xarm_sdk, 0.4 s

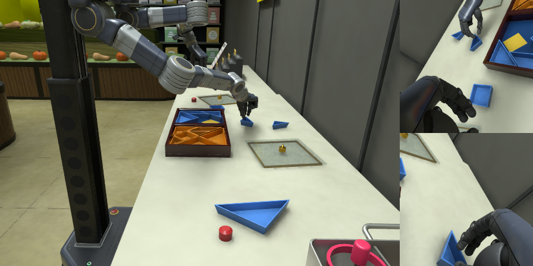R 602 112 55, 14 22 -97, 50 83 26, 14, tips 15 32 124, 23 61 126, 7 61 125, -10 40 66, -21 39 60. L 374 396 197, -7 5 -100, -82 57 8, 14, tips 15 -33 124, 23 -61 125, 7 -62 126, -10 -40 66, -22 -39 59. Base. Camera 426 -1132 445, -2 93 -36, 100 3 1
right.set_servo_cartesian([601.7, 111.6, 55.4, 164.9, 0.1, 148.7])
right.set_gripper_position(123)
right.move_thumb(14.8, 32.4, 124.1)
right.move_index(23.4, 61.2, 125.6)
right.move_middle(6.5, 61.5, 125.5)
right.move_ring(-9.6, 40.4, 66.1)
right.move_little(-21.4, 38.7, 59.8)
left.set_servo_cartesian([374.0, 396.1, 197.3, 175.1, 0.1, -125.0])
left.set_gripper_position(121)
left.move_thumb(15.0, -32.7, 123.9)
left.move_index(23.4, -60.9, 125.3)
left.move_middle(6.8, -61.9, 125.6)
left.move_ring(-9.9, -40.4, 65.8)
left.move_little(-21.6, -39.3, 59.3)
base.move(0.0, 0.0, 0.0)

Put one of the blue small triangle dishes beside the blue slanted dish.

right.set_servo_cartesian([601.2, 111.3, 27.6, 164.9, 0.1, 148.7])
right.set_gripper_position(127)
right.move_thumb(14.8, 32.2, 124.1)
right.move_index(23.4, 61.1, 125.6)
right.move_middle(6.5, 61.4, 125.5)
right.move_ring(-9.6, 40.5, 65.6)
right.move_little(-21.1, 39.2, 59.4)
left.set_servo_cartesian([374.1, 396.3, 197.3, 175.1, 0.1, -125.1])
left.set_gripper_position(120)
left.move_thumb(15.0, -33.3, 124.0)
left.move_index(23.3, -60.8, 125.3)
left.move_ring(-9.9, -40.4, 65.7)
left.move_little(-21.4, -39.3, 59.3)
base.move(0.1, 0.2, 0.0)
